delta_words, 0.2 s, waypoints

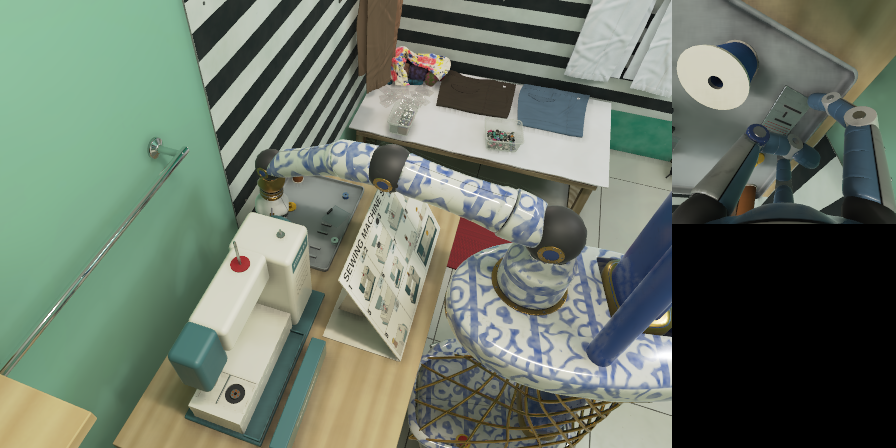R -181 1083 883, -8 100 4, -90 -9 42, 54, tips 0 28 102, 35 18 148, -32 18 147. Base. Camera 1102, 0 77 64, 100 1 0

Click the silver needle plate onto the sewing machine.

R right 6 down 1 away 8 tipaway 0 close 15t500500500i489497498m509498498 B500500500
